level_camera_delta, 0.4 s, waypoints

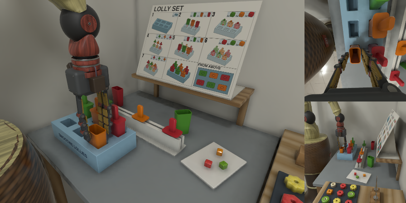R -157 288 434, 0 100 0, 64 0 76, 47. Camera 394, 0 42 91, 100 -1 0

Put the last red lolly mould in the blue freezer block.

R501484500500499500501
